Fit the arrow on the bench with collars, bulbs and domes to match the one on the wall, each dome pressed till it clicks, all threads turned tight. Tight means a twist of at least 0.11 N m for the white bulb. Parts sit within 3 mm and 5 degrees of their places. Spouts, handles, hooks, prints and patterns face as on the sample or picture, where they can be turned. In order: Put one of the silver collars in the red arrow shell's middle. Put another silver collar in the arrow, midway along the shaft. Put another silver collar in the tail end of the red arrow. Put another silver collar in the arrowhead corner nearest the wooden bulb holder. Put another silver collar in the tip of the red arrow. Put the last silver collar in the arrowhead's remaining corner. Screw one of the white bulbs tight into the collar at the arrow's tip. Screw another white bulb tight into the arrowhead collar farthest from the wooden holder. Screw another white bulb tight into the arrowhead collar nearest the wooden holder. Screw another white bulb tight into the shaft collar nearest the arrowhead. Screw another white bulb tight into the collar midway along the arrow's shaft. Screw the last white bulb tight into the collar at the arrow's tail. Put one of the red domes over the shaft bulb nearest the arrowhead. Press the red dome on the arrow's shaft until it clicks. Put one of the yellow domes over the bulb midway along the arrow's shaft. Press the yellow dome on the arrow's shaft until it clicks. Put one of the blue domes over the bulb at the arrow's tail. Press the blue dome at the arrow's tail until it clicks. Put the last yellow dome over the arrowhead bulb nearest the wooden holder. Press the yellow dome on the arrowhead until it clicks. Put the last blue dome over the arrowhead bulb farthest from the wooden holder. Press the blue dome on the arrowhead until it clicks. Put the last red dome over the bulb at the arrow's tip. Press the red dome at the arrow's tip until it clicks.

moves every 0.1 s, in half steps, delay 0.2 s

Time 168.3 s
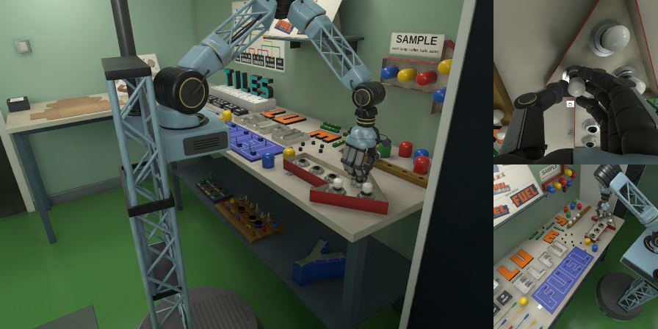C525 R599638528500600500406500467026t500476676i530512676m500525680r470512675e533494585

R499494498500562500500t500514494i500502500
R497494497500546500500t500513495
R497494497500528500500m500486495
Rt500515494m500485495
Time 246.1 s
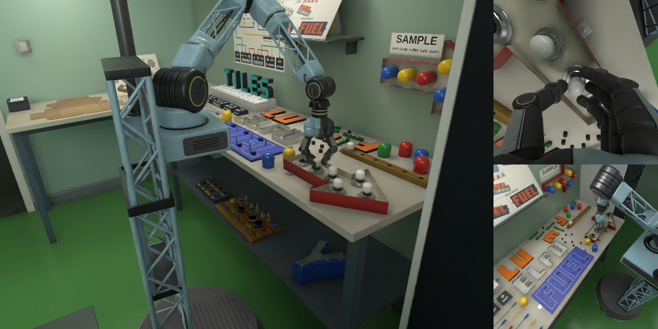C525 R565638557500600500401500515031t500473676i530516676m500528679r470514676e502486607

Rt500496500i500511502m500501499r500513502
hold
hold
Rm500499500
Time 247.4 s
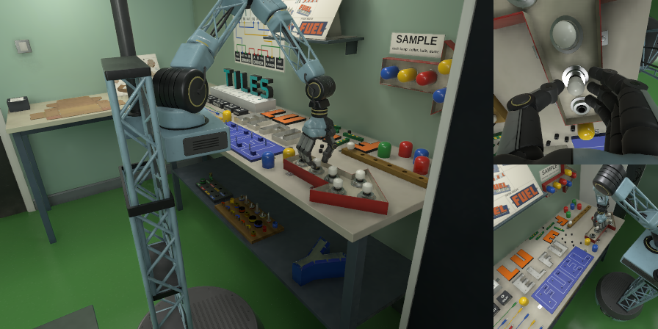C525 R565638557500600500411500455042t500466676i530531678m500531678r470530678e504481601

R501498498500408500500e514474464
R501498498500408500500
R500500500500408500500
R499500502500408500500
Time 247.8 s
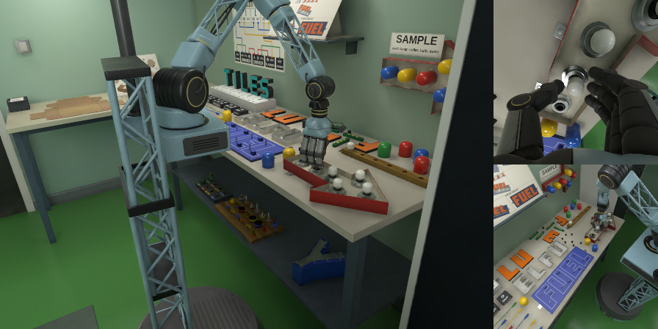C525 R565638557500600500459500409042t500466676i530531678m500531678r470530678e507476594

R501500498500406500500e515478459
R501498498499404502500
R500500500499402502500
R499500502502400501500
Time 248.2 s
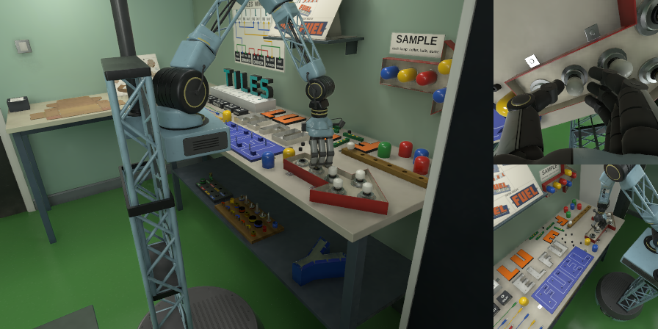C525 R565638557500600500518500402042t500466676i530531678m500531678r470530678e509472587

R500500500502398501500
R500498500500394500500
R500500500500394500500e517484453
R500500500499394502500
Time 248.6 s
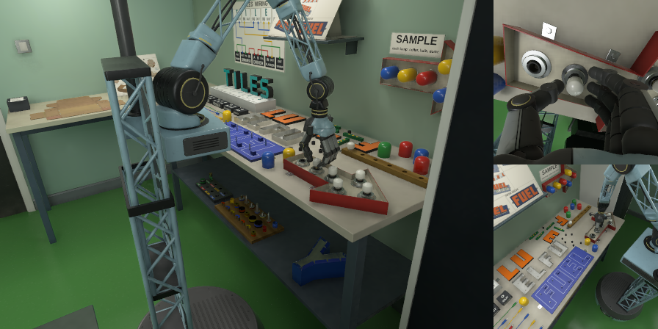C525 R565638557500600500586500448042t500466676i530531678m500531678r470530678e514466573

R501500498499394502500
R500500500500394500500
R498498499502394501500
R498498499501394502500
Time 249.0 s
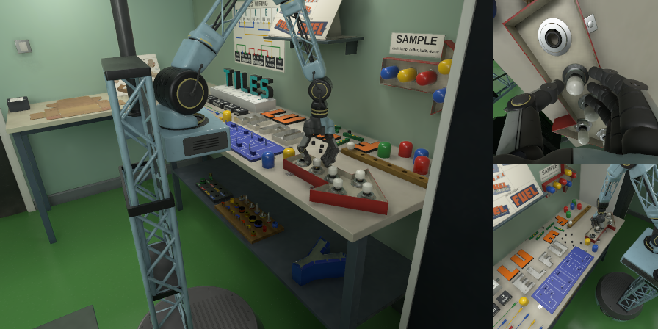C525 R565638557500600499599500514042t500466676i530531678m500531678r470530678e517464566

R500500500500394500500
R502500501500394500500
R500500500500394500500
R501500498500394500500e513498460
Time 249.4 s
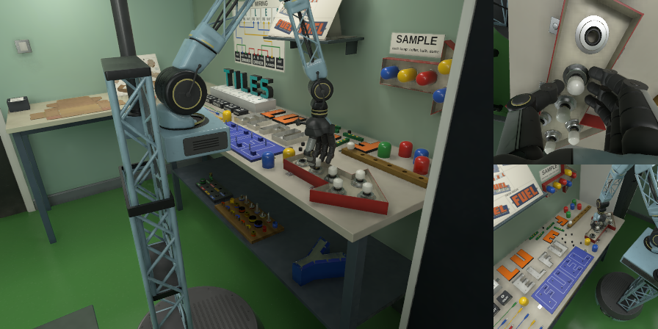C525 R565638557500600500551500586042t500466676i530531678m500531678r470530678e522462552

R500500500500394500500
R499500502499394502500
R500500500499394502500
R500500500502396501500
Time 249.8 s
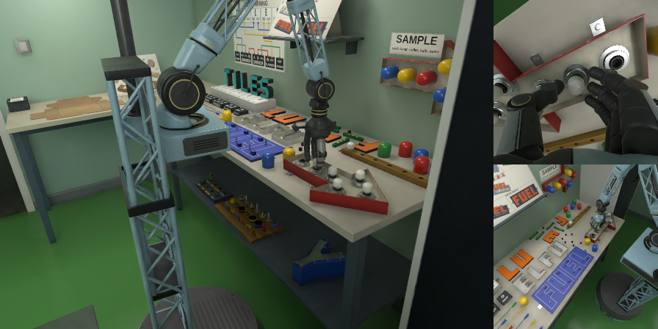C525 R565638557501600500485501599042t500466676i530531678m500531678r470530678e524461546

R498500499502396501500e514502456
R498500499500394500500
R500500500500394500500
R500500500500396500500
